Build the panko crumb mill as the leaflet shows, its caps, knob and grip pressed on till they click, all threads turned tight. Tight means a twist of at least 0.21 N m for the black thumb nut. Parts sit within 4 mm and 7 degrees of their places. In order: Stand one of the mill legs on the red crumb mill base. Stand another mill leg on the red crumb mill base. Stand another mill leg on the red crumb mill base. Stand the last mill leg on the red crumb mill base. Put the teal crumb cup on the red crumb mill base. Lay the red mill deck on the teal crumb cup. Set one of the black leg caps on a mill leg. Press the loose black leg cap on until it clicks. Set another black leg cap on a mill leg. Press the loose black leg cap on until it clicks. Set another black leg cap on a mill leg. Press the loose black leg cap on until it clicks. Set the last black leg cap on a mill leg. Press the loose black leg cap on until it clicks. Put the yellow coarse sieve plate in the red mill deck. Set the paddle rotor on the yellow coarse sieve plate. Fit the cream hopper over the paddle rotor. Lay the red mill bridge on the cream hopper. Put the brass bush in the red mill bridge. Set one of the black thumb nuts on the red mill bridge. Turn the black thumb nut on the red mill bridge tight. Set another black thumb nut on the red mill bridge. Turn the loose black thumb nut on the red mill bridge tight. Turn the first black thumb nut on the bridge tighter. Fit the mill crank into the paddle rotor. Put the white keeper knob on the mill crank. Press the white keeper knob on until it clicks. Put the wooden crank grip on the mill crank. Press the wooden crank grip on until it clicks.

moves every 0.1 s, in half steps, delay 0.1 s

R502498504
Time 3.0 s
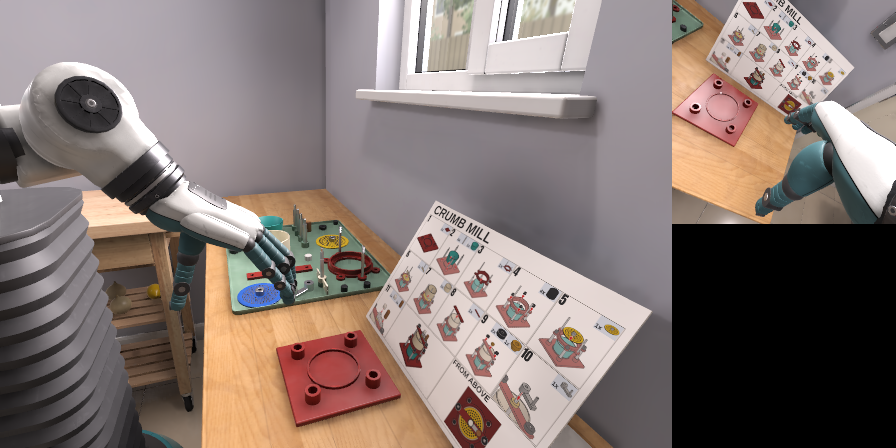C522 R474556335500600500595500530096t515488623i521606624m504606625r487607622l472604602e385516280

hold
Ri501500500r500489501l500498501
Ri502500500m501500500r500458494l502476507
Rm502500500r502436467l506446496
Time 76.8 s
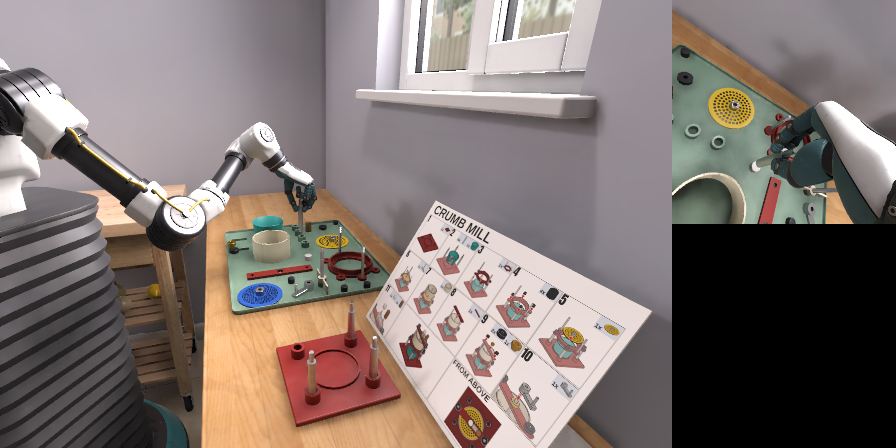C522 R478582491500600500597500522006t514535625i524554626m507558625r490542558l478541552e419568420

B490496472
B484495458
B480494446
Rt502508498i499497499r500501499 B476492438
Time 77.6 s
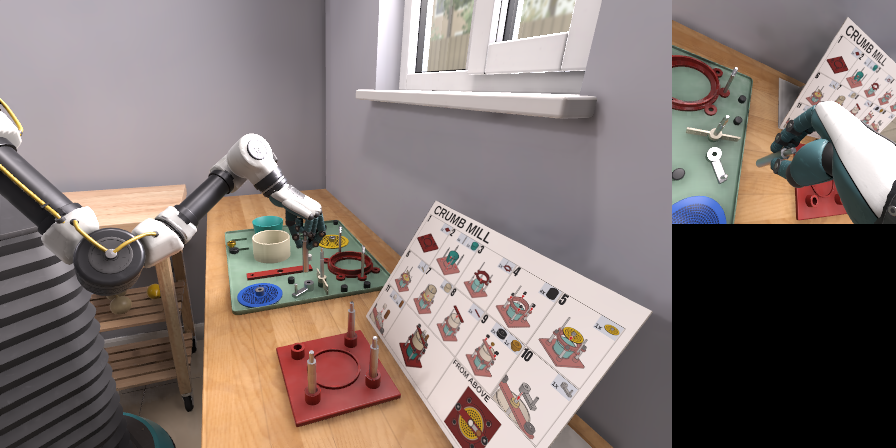C522 R486582417500600500599500489006t515536625i524554626m507558625r490543557l478541552e407568369

B477493437
B480494446
B484495457
B489496470
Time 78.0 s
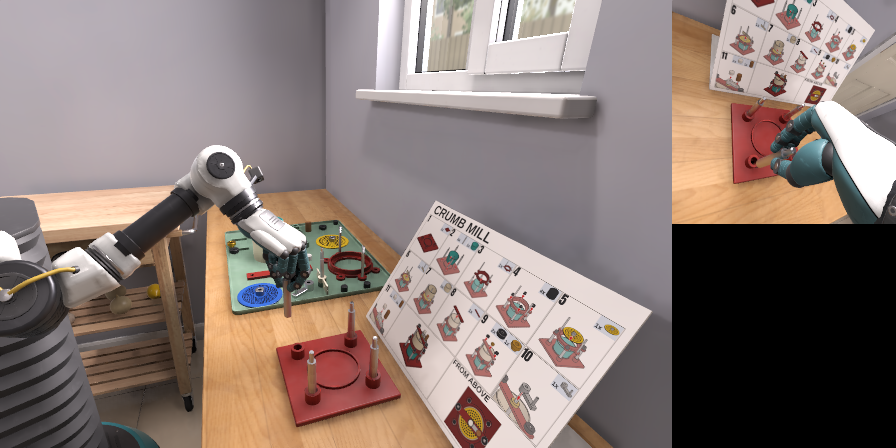C522 R480582379500600500596500473006t515536625i524554626m507558625r490543557l478541552e394568346

B495498485
hold
hold
hold
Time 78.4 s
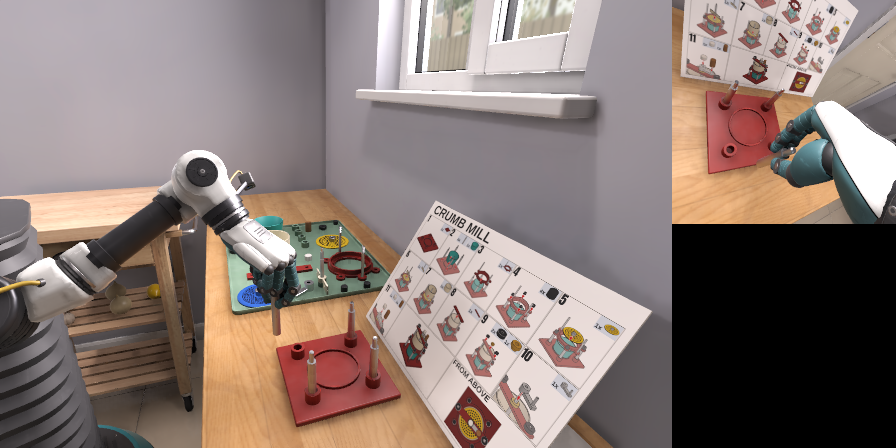C522 R479582373500600500595500470006t515536625i524554626m507558625r490543557l478541552e392568342

R497496499
hold
hold
hold
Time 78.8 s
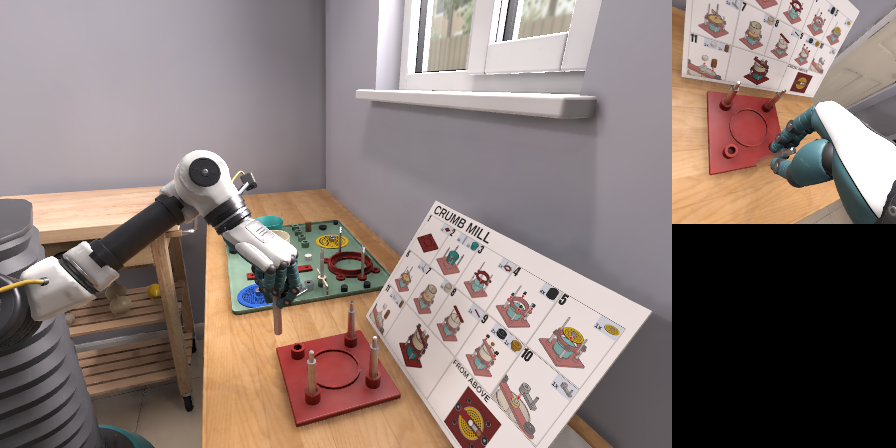C522 R479582373500600500595500470006t515536625i524554626m507558625r490543557l478541552e392568342

hold
R511508517500504500500
R525524533502508499500
R532540545502510499500
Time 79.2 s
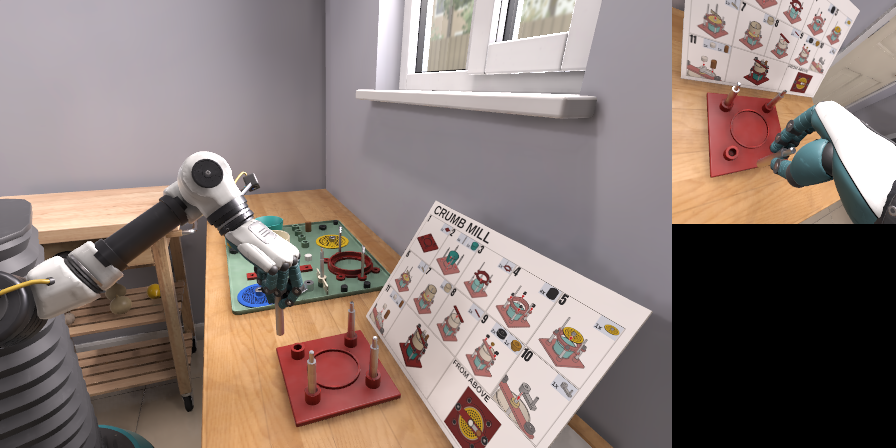C522 R481584376500600501595500468006t515536625i524554626m507558625r490543557l478541552e393570349

R531548543502510499500
R521548528
R506538510500504500500
R497520499
